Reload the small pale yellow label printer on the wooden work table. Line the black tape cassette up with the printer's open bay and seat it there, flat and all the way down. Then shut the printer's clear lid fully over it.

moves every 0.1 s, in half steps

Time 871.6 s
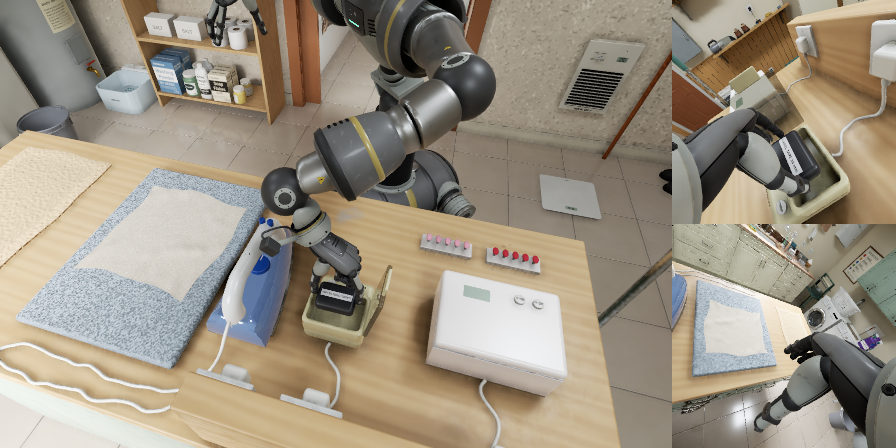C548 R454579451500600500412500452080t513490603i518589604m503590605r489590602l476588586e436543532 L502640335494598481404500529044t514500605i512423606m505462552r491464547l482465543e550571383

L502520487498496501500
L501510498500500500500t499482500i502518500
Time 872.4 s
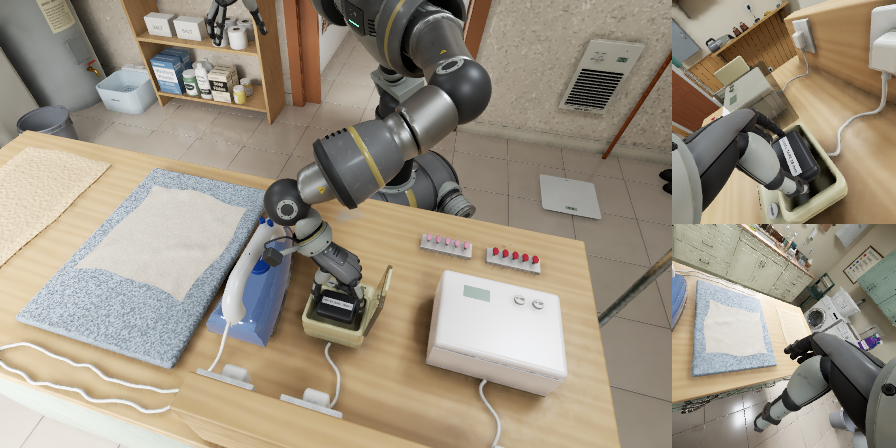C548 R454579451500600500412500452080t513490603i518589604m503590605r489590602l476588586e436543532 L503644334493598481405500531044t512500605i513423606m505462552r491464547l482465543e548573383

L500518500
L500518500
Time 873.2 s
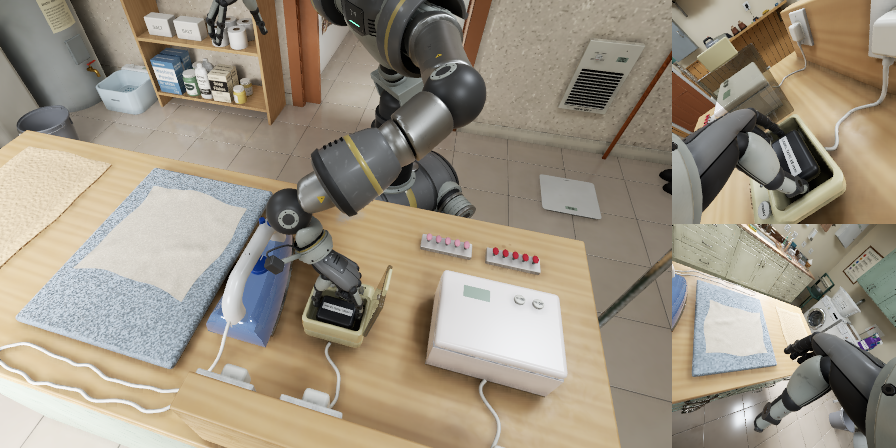C548 R454579451500600500412500452080t513490603i518589604m503590605r489590602l476588586e436542532 L503649334493598481405500531044t512500605i513422606m505462552r491464547l482465543e547575383

hold
Lt501486500i500514500
Lt500495500i500505500
L500502500t500501500i500500501
Li500500501
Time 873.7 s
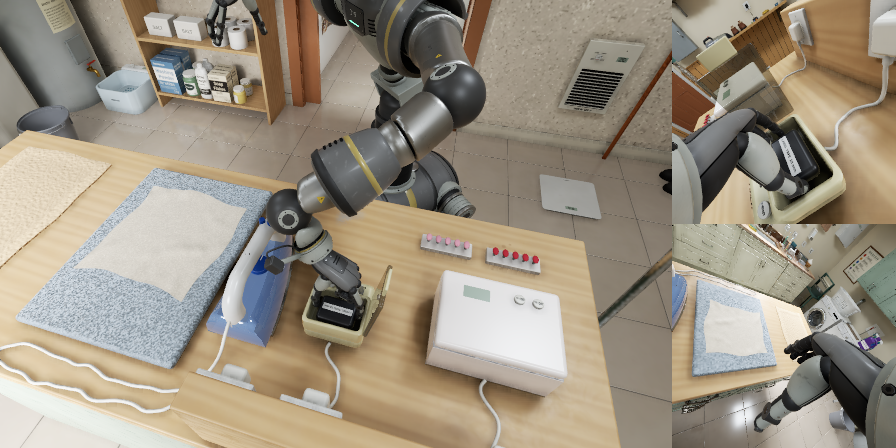C548 R454579451500600500412500452080t513490603i518589604m503590605r489590602l476588586e436543532 L502649334493598481405500531046t512500604i513421605m505462552r491464547l482465543e547575383

L502500499t500501500i500500501
L502496499t500501500
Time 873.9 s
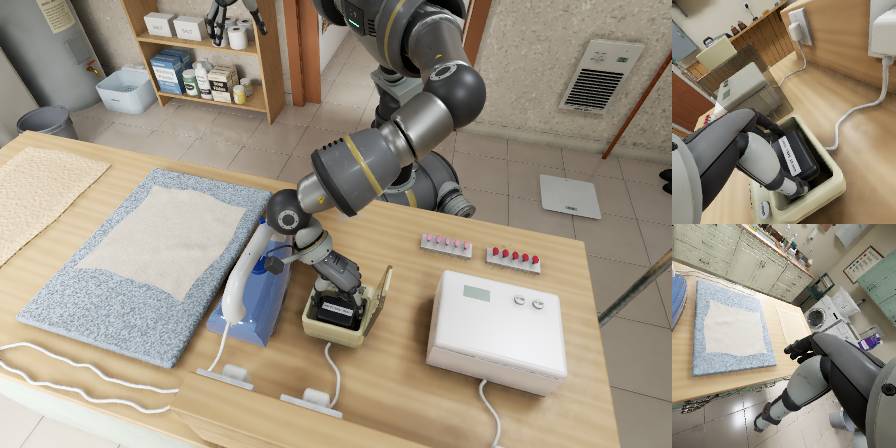C548 R454579451500600500412500452080t513490603i518589604m503590605r489590602l476588586e436543532 L503649334493598481405500531047t512501604i513420606m505462552r491464547l482465543e547575383

L500490500t500503500i500498499
L500484500
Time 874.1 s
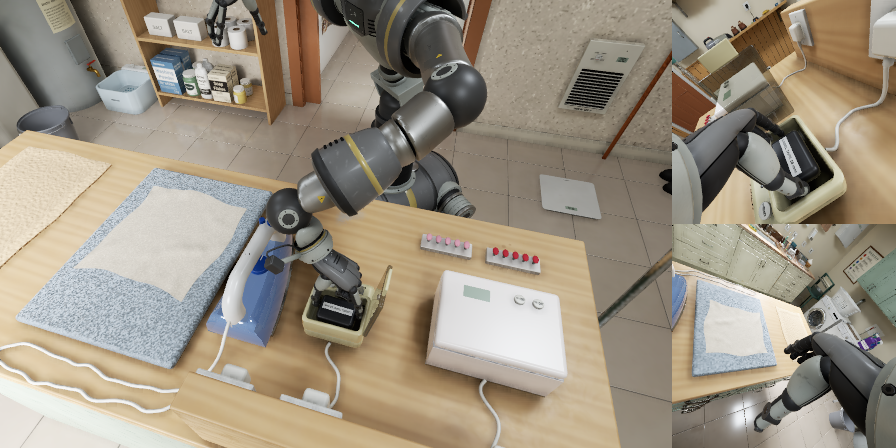C548 R454579451500600500412500452080t513490603i518589604m503590605r489590602l476588586e436543532 L503649334494598481405500531047t512502605i513421606m505462552r491464547l482465543e547574383

L500472500i500497499
L500466500t500503500i500496500
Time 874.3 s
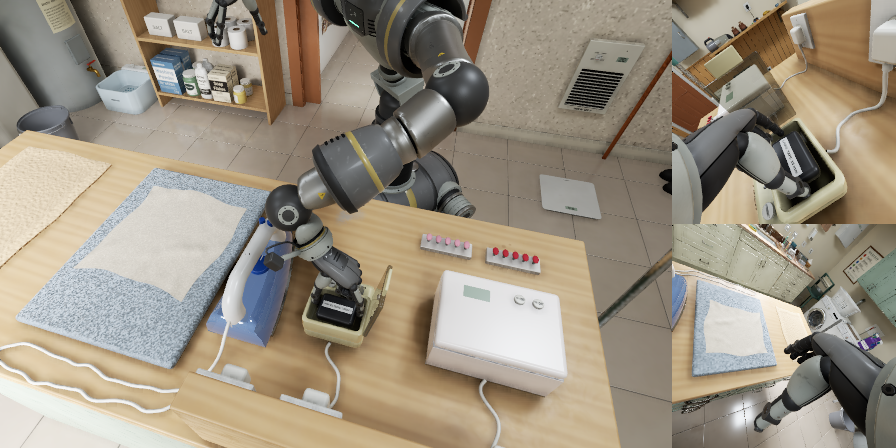C548 R454579451500600500412500452080t513490603i518589604m503590605r489590602l476588586e436543532 L503646334493598481405500531050t512503605i513419605m505462552r491464547l482465543e548573383

L500478500t500501500m500501502r500500501l500500501
Lm500501505r500501503l500501503
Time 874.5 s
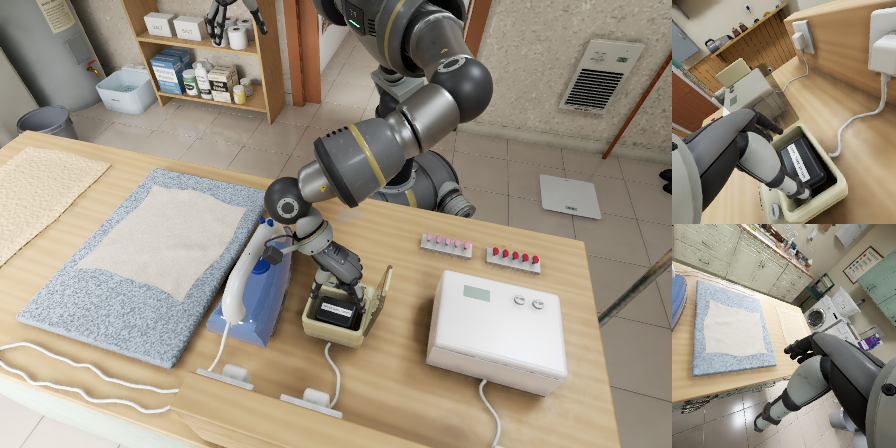C548 R454579451500600500412500452080t513490603i518589604m503590605r489590602l476588586e436542532 L503643334493598481405500531052t512505605i513416606m505462553r491464547l481465543e549572383

L500500500m500501507r500502506
Lm500501506r500501503l501501504
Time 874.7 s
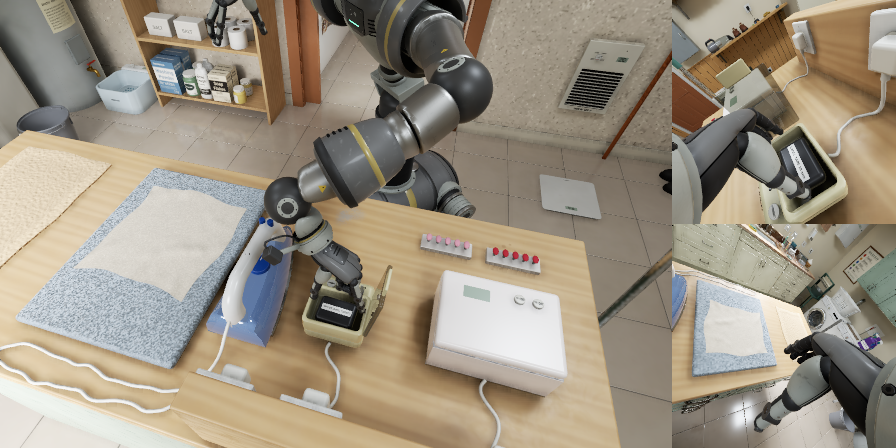C548 R454579451500600500412500452080t513490603i518589604m503590605r489590602l476588586e436543532 L503643334493598481405500531051t512504605i513417606m505463557r491465550l481466545e549572383

L500496500t501499500i500499500m500500505r500501506l501501505
L504478499500502500500t501496500i500503500
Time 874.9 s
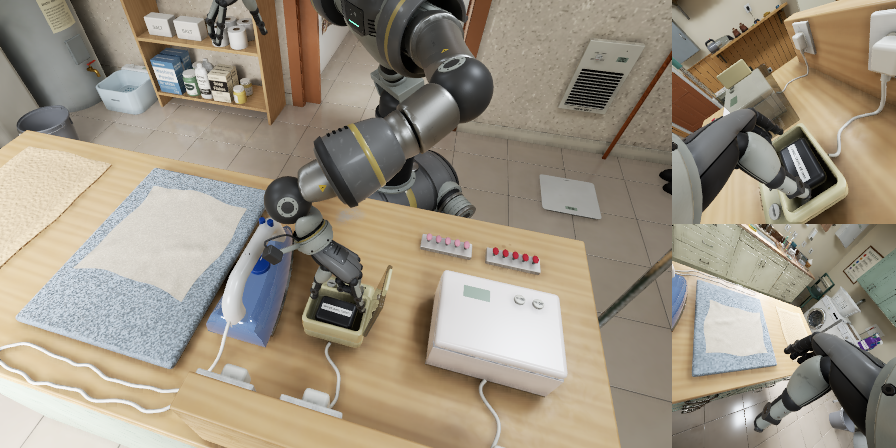C548 R454579451500600500412500452080t513490603i518589604m503590605r489590602l476588586e436543532 L503643334493598481405500531051t512504605i513417606m505464561r491466552l482467548e549572383

L508454498502506501500t500493500i500507500
L516426497509512504500t500490500i500509500
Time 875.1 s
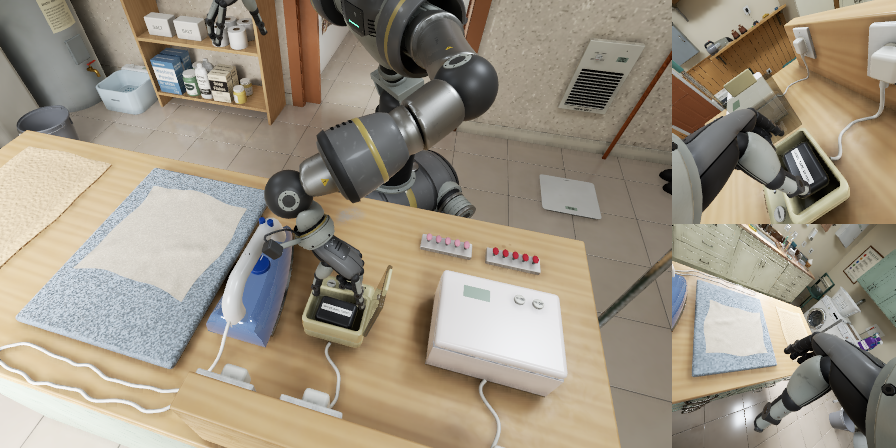C548 R453579451500600500412500452080t513490603i518589604m503590605r489590602l476588586e436543532 L503638334493598482406499533045t513500605i513421607m505464562r491466555l482467550e551571383

L522406496514518506500t500489500i500506499e560486505
L522400496514522506500t500490500i500505499
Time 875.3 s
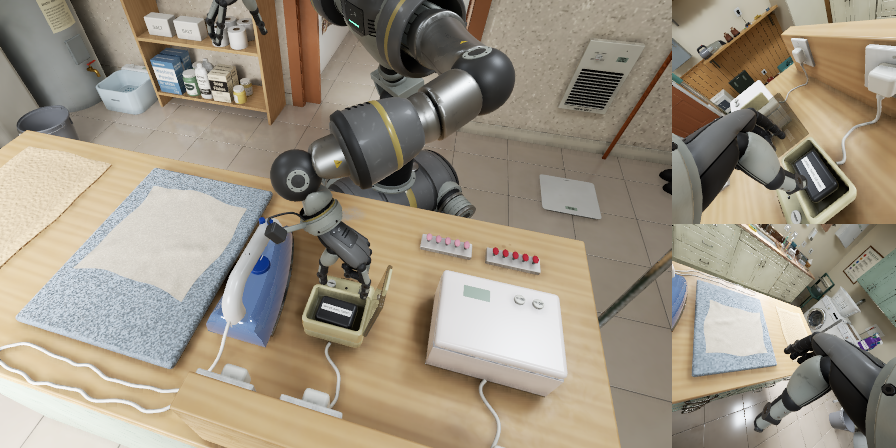C548 R454579451500600500412500452080t513490603i518589604m503590605r489590602l476588586e436543532 L506628334489599487408495539036t513493605i513427606m505463562r491466556l482467550e558569383

L524406495514522506500t500491499i500507499
L533420492512520505500t500492500i500509500
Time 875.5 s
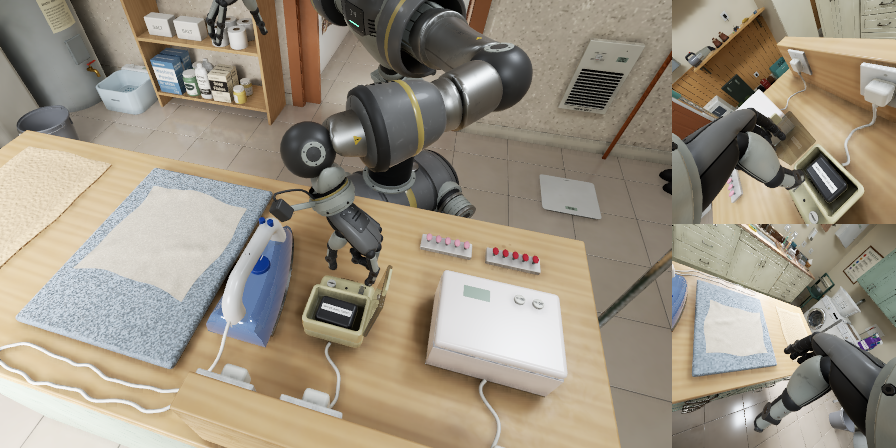C548 R454579451500600500412500452080t513490603i518589604m503590605r489590602l476588586e436543532 L508617333486599494412491546028t513488605i513430605m505463562r491466556l482467550e563567384

L549440488512518505500t500498500
L558470483512518505500t500498500i500505500
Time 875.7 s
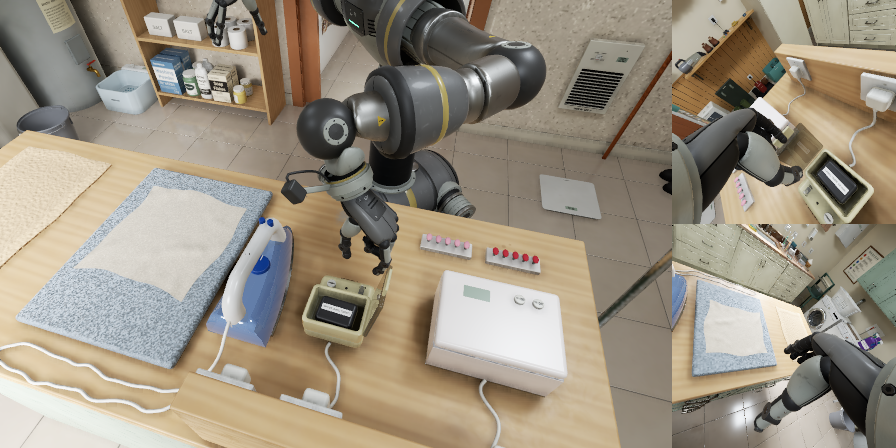C548 R454579451500600500412500452080t513490603i518589604m503590605r489590602l476588586e436543532 L513610333484599499415487552022t513484605i513435606m505463562r491466556l482467550e569568385

L559498481510516505500
L542526488509514503500t500493499i500508499m500500499r500500499l500500499
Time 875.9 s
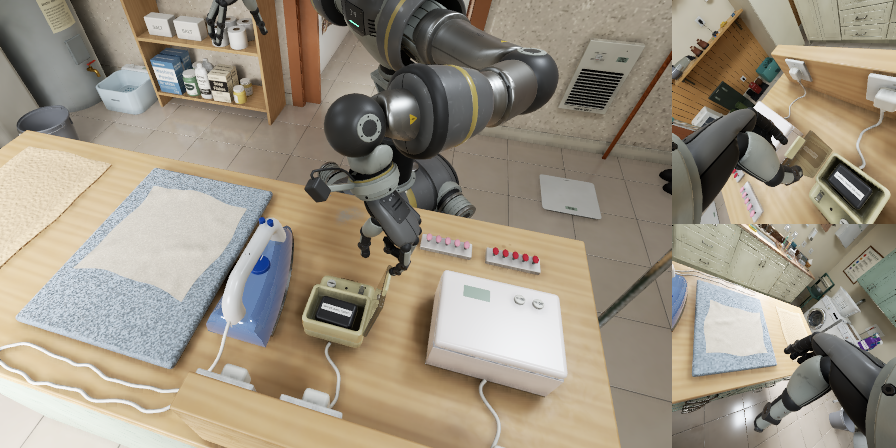C548 R454579451500600500412500452080t513490603i518589604m503590605r489590602l476588586e436543532 L519610331482598504419483556020t513484604i513437605m505463562r491466556l482467550e574571386

L519542494509514503500t500499500i500502500m500500501r501500500l501500500
L488534503507512504500t500496499i500504499m500500501l501500500
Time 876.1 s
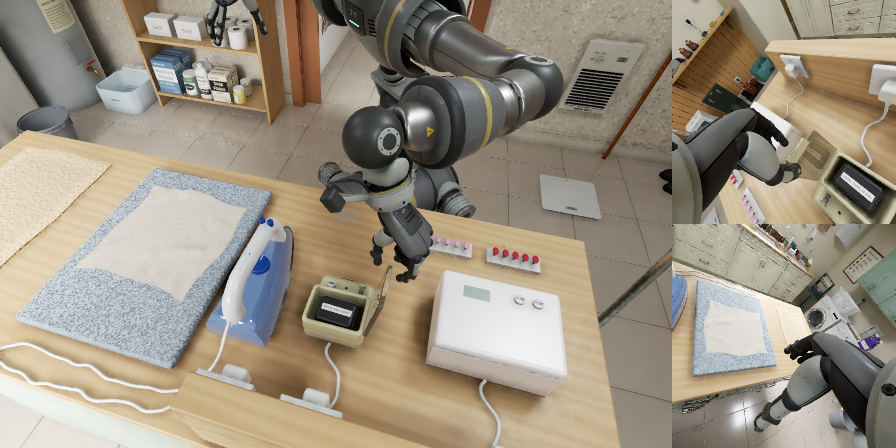C548 R454579451500600500412500452080t513490603i518589604m503590605r489590602l476588586e436543532 L522614330481598509423480560015t513481604i513441605m505464562r492466555l482467550e577574386

L462518511507512504500t500501500i500498500
L441504518509516503500
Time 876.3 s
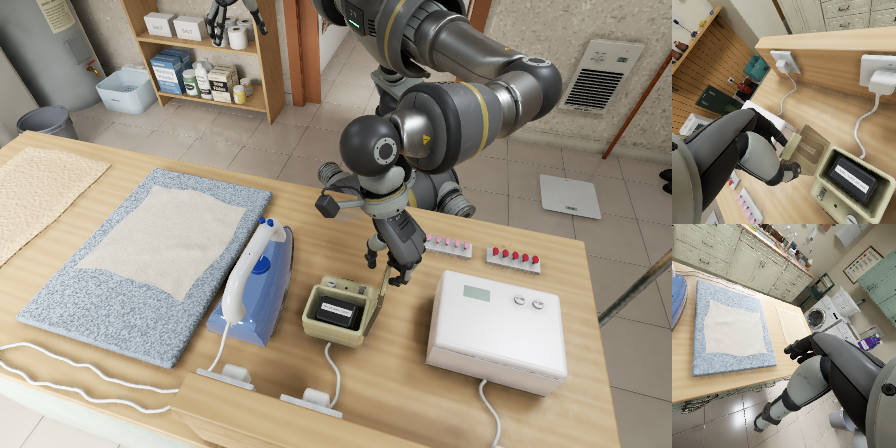C548 R454579451500600500412500452080t513490603i518589604m503590605r489590602l476588586e436543532 L518616331480597512426477563015t513480604i513441605m505464563r492466556l483467550e575573386

L427500521512516505500r499500500
L416514525510514505500
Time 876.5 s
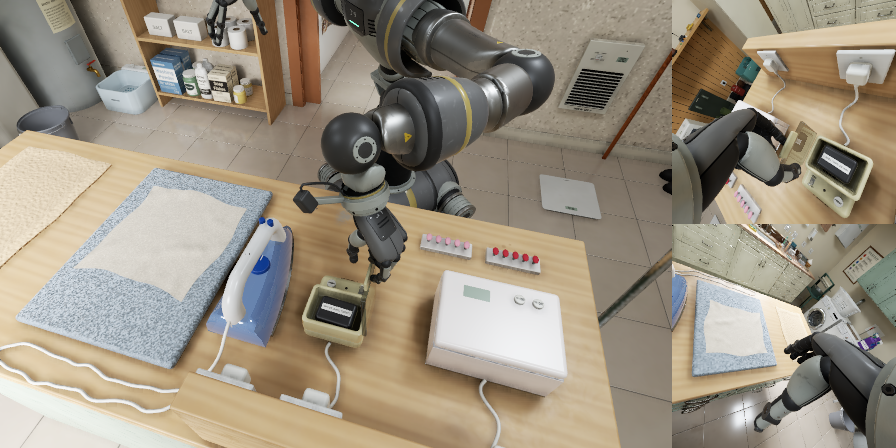C548 R454579451500600500412500452080t513490603i518589604m503590605r489590602l476588586e436543532 L510616334479596518430473566017t513481604i513439605m505464563r492466556l483467550e570570385

L410534527507512504500
L421560523e440498493
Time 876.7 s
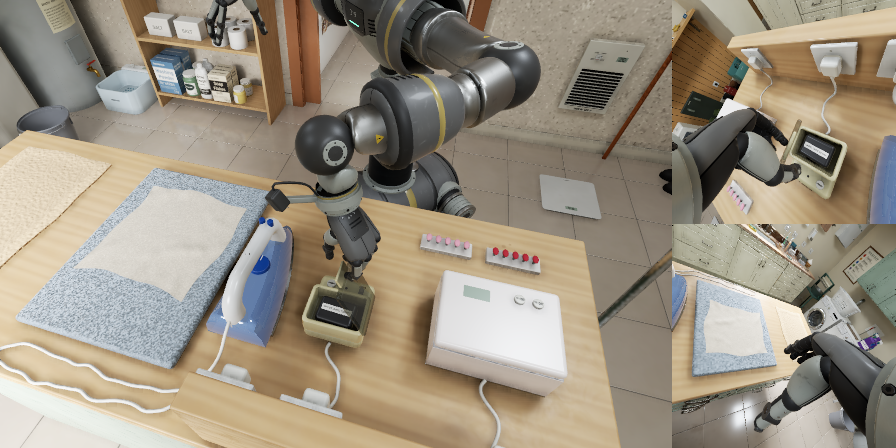C548 R454579451500600500412500452080t513490603i518589604m503590605r489590602l476588586e436543532 L501620337479595522434470569017t513481604i513439605m505463563r491466556l483467550e563567384

L439578518e448514492
L460578512
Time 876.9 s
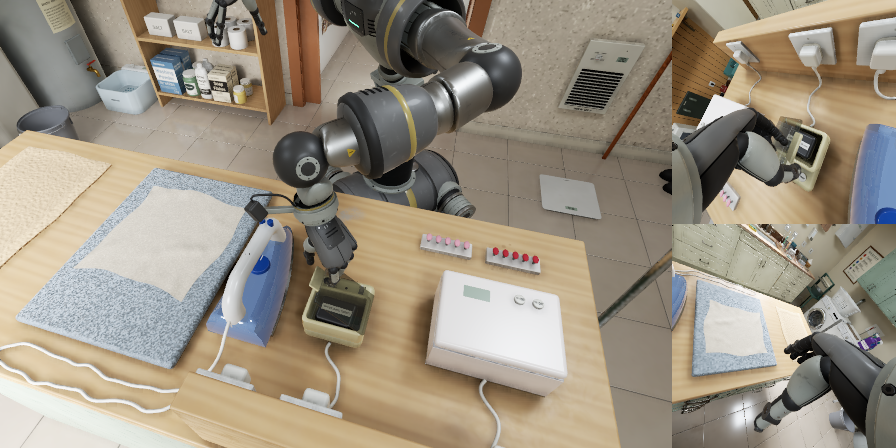C548 R453579451500600500412500452080t513490603i518589604m503590605r489590602l476588586e436543532 L494628339479595522434470569017t513481604i513439605m505463563r491466556l483467550e557568383

L475566507501502502500
L487550506
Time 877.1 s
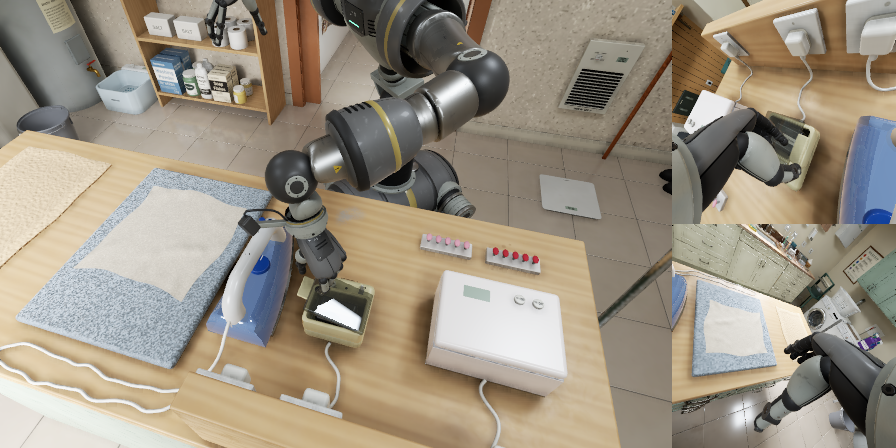C548 R454579451500600500412500452080t513490603i518589604m503590605r489590602l476588586e436543532 L491636340479595522435469569017t513481604i513439605m505463563r491466556l483467550e553570383

L492536502
L496526499
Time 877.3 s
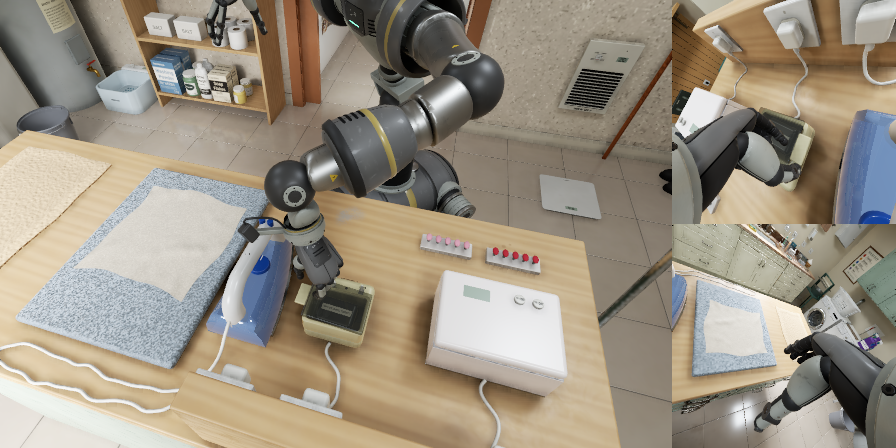C548 R454579451500600500412500452080t513490603i518589604m503590605r489590602l476588586e436543532 L490640340479595523435469569017t513481604i513439605m505463563r491466556l483467550e552571383

L500520500
L502520499
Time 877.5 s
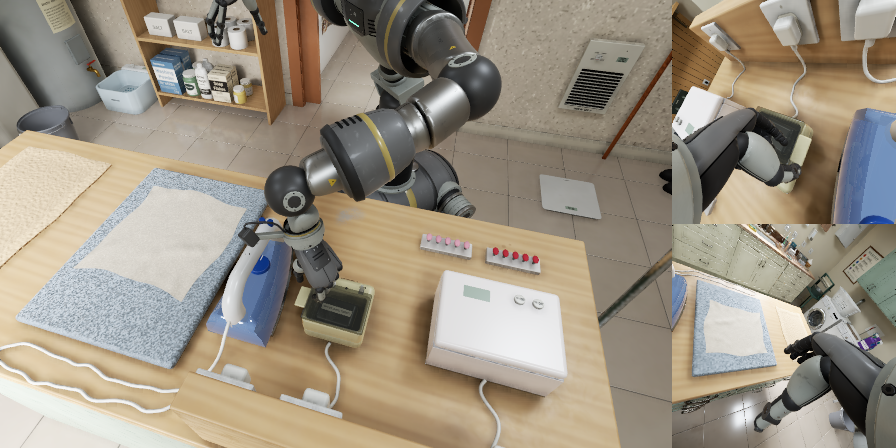C548 R454579451500600500412500452080t513490603i518589604m503590605r489590602l476588586e436543532 L490641340479595522435469569017t513481604i513440605m505464563r491466556l483467550e552571383

L504524499
L504522499i499498501
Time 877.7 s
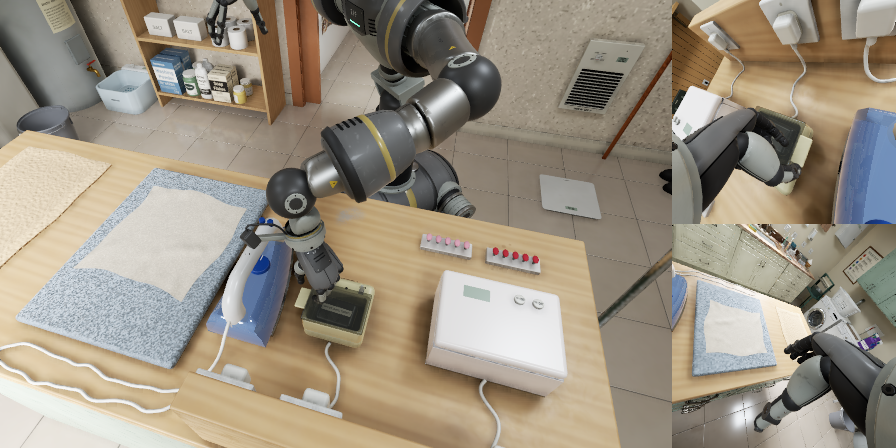C548 R454579451500600500412500452080t513490603i518589604m503590605r489590602l476588586e436543532 L490643340479595522435470569015t513481604i513443604m505464563r491466556l483467550e551572383

Li499496502
L501514502502500499500i499494502
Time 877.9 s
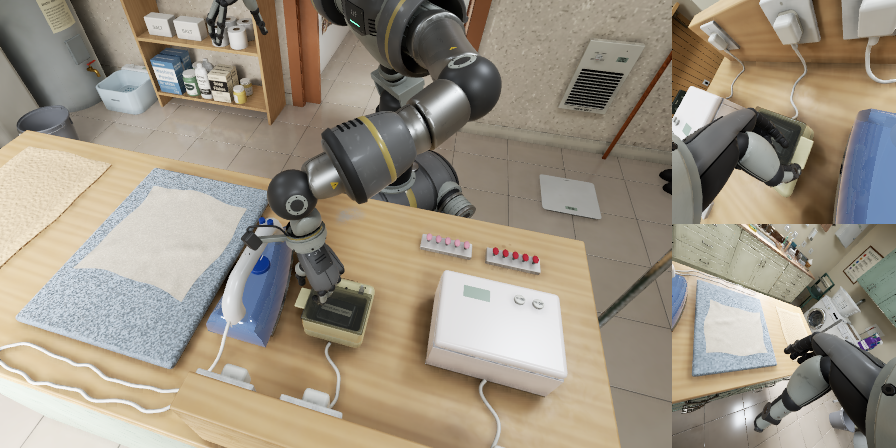C548 R454579451500600500412500452080t513490603i518589604m503590605r489590602l476588586e436543532 L490643339479595521435470570014t513481604i513445604m505464563r491466556l483467550e551572383

Li499492502
L499510502t500502500i499489502
L499492502t500505501i499484502
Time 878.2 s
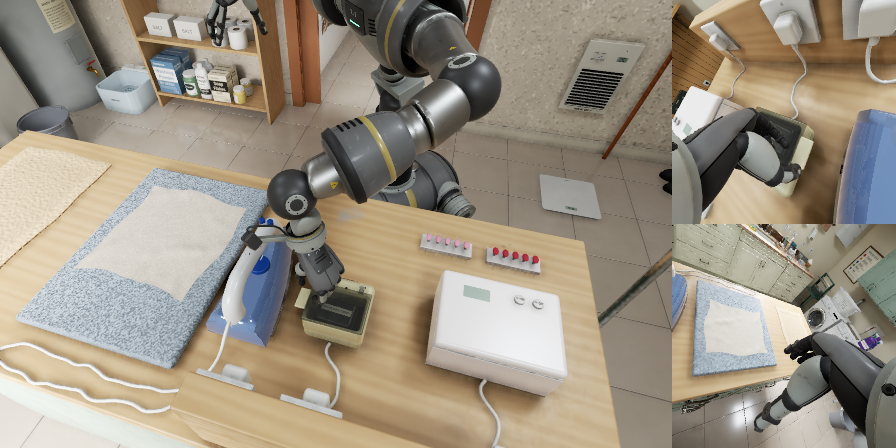C548 R454579451500600500412500452080t513490603i518589604m503590605r489590602l476588586e436543532 L490643339479595521435470570015t513482604i513444604m505464563r491466556l483467550e551572383

L501466504t500509500i499478501
L509432508t500511500i499476499
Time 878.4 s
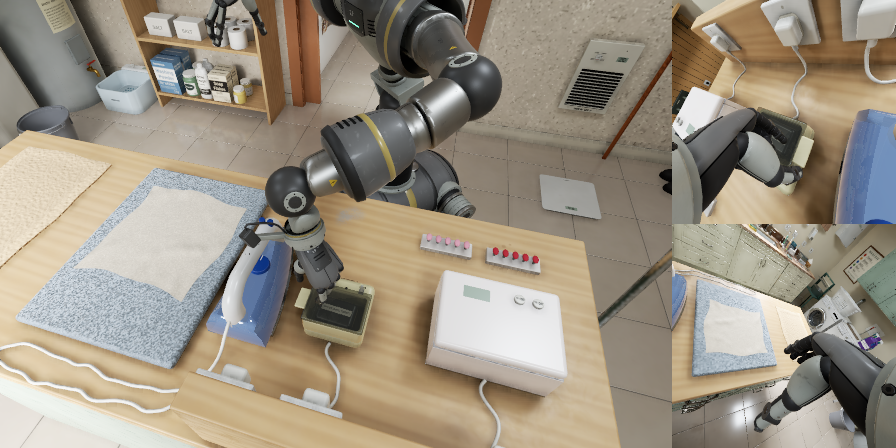C548 R453579451500600500412500453080t513490603i518589604m503590605r489590602l476588586e436543532 L490640340479595522435470569026t513486605i512431606m505463563r491466556l483467550e552571383

L516404518t500511500i500489499
L531404535t500511500
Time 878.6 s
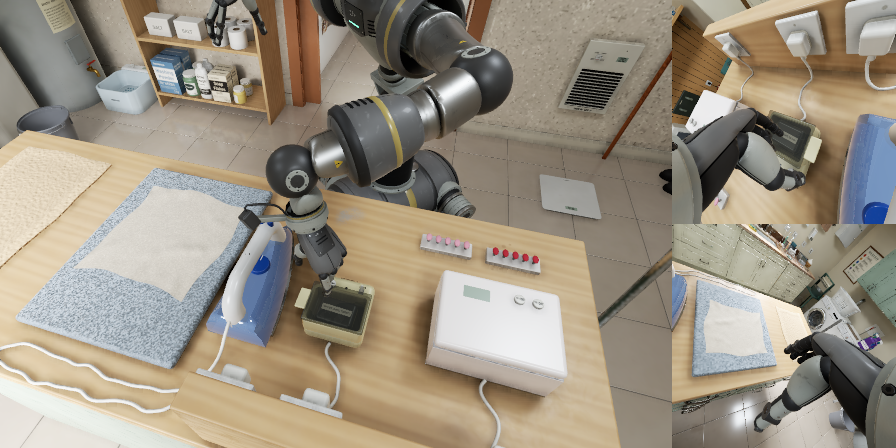C548 R454578451500600500412500452080t513490603i518589604m503590605r489590602l476588586e436543532 L492630341479595522435469569039t513493605i512419605m505463563r491466556l483467550e556568384

L541420546t500511500i500498500
L538444543t500511500i500494500
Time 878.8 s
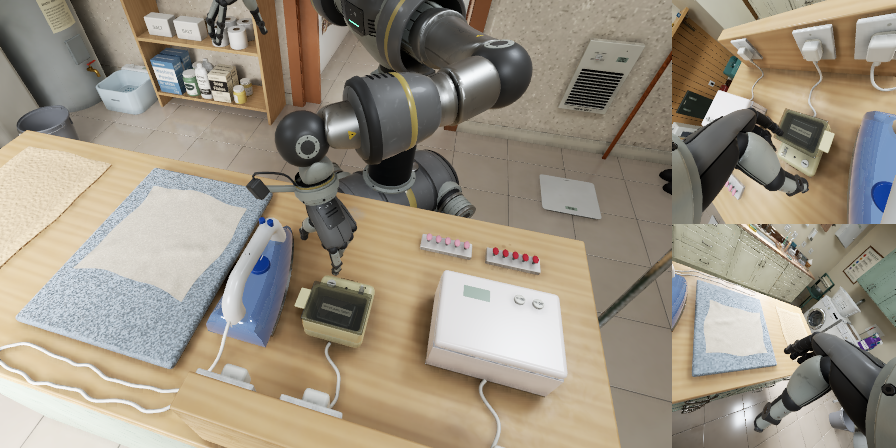C548 R454579451500600500412500452080t513490603i518589604m503590605r489590602l476588586e436543532 L496621346479595522435469569046t513500605i512419605m505463563r491466556l483467550e563567384

L529464533t500511499i500492499
L516482520
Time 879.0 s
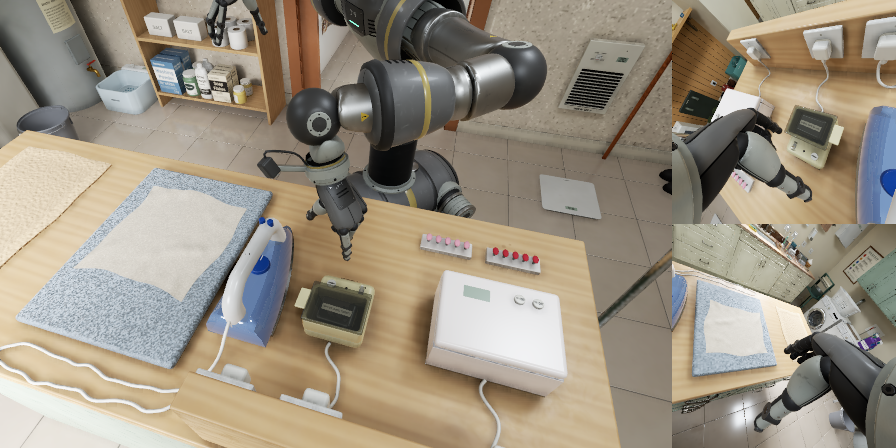C548 R454579451500600500412500452080t513490603i518589604m503590605r489590602l476588586e436543532 L499616350478595522435469569056t513507604i512413604m505463563r491466556l483467550e568568385

hold
hold
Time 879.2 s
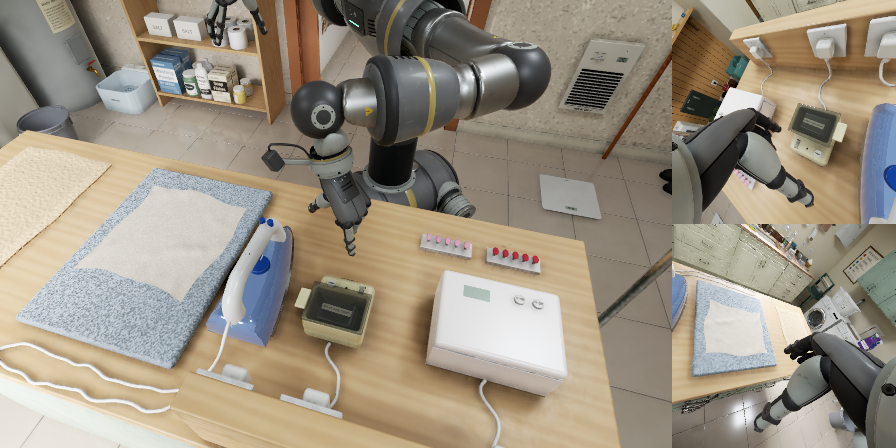C548 R454579451500600500412500452080t513490603i518589604m503590605r489590602l476588586e436543532 L500616351479595522435469569060t513510603i512412604m505463563r491466556l483467550e569568385

hold
hold
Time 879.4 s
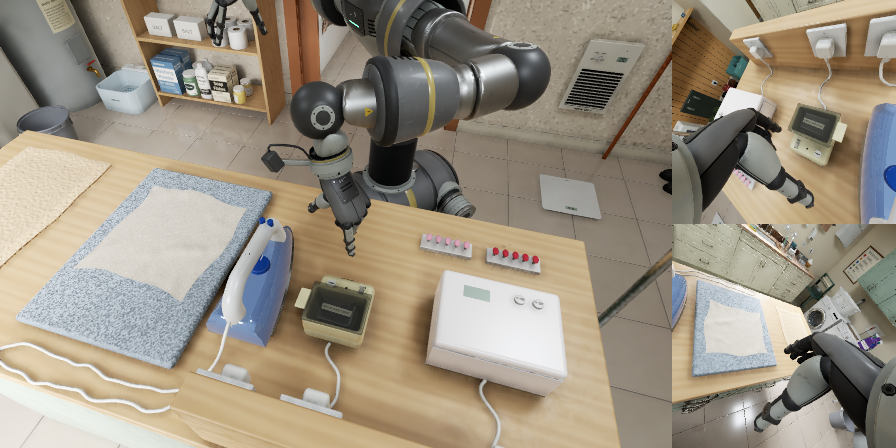C548 R454579451500600500412500452080t513490603i518589604m503590605r489590602l476588586e436543532 L500616351479595522435469569060t513511603i512412604m505463563r491466556l483467550e569568385

hold
hold
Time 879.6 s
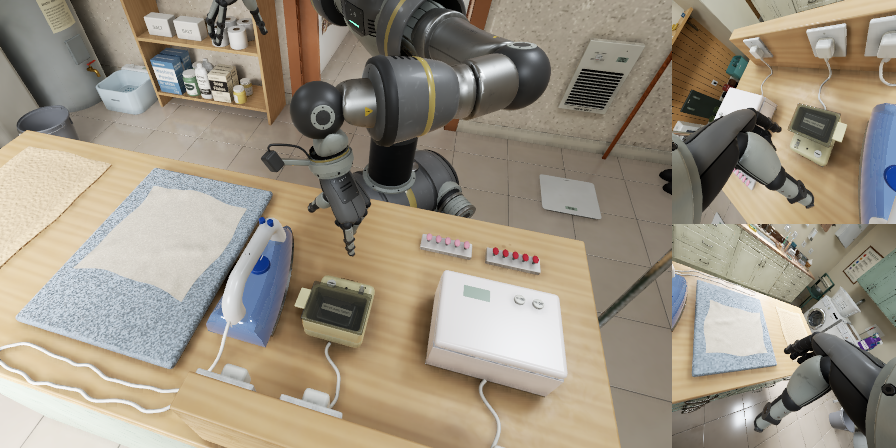C548 R454579451500600500412500452080t513490603i518589604m503590605r489590602l476588586e436543532 L500616351479595522435469569060t513511603i512412604m505463563r491466556l483467550e569568385

hold
hold
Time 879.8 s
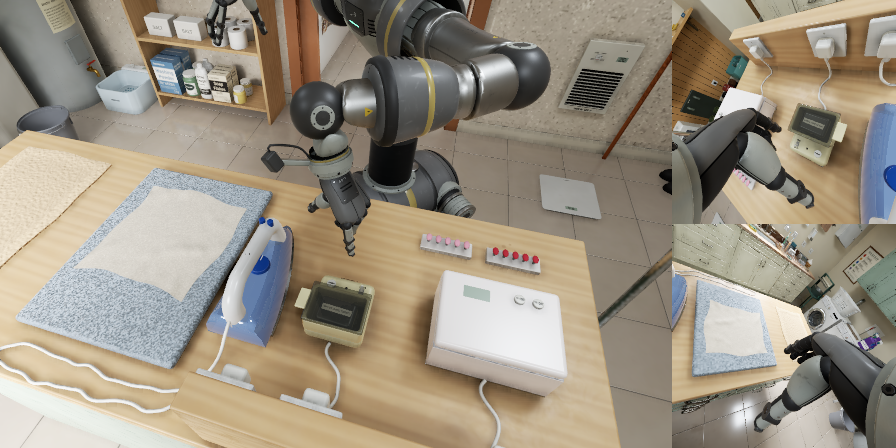C548 R454579451500600500412500452080t513490603i518589604m503590605r489590602l476588586e436543532 L500616351479595522435469569060t513511603i512412604m505463563r491466556l483467550e569568385

hold
hold
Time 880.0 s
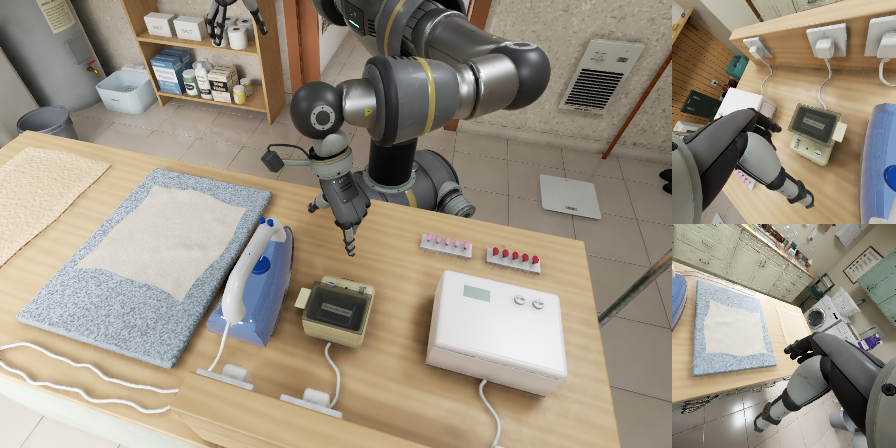C548 R454579451500600500412500452080t513490603i518589604m503590605r489590602l476588586e436543532 L500616351479595522435469569060t513511603i512412604m505463563r491466556l483467550e569568385

done
